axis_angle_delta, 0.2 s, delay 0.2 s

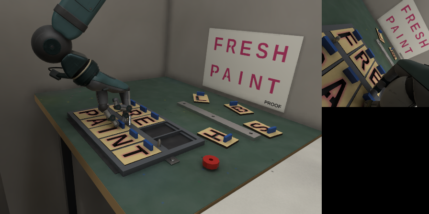R 211 -250 30, -9 -25 -96, 72 -69 11, 1, tips 15 35 123, 17 57 124, 6 45 63. Base. Camera -320 -415 285, 93 11 -36, 14 -99 5

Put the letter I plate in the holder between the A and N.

position: 0.0 -0.1 1.0; rotation: 0.46 -0.89 -0.07 0.1; gripper: 0.4; thumb: 0.1 -0.2 0.1; index: -0.1 0.3 0.1; middle: 0.0 0.0 0.0
